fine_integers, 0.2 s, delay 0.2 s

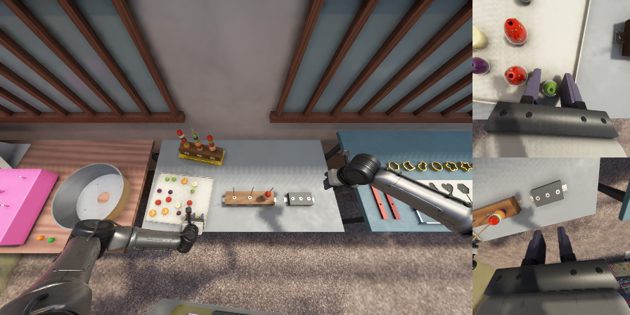R 436 -354 318, 0 0 -100, 0 -100 0, 24. L 281 221 27, 63 1 -78, 2 -100 0, 35. Base. Head 6 64. Camera 221 6 940, 43 4 -90, 10 -99 0
43583,-35438,31807,-31414,-9,-10,2415,28085,22096,2738,-29594,-228,-10402,3538,0,0,0,1009,11220

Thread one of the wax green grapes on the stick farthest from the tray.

43598,-35450,31795,-31410,-12,-38,2415,28086,22093,2738,-29572,-214,-10388,1988,1,-9,0,1025,11216
